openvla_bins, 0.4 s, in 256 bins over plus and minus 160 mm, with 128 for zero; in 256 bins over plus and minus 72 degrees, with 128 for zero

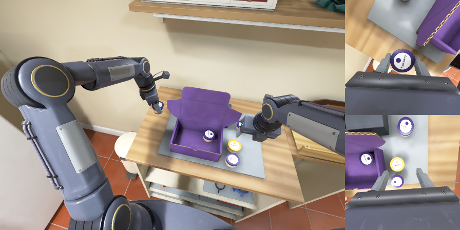R 297 83 603, 6 44 90, 97 18 -16, 70. L -68 -42 732, 26 59 77, 23 74 -64, 56. Base. Camera 662, 0 -66 -75

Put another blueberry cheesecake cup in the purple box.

176 104 149 128 128 128 162 128 174 88 128 100 97 123 128 128 128
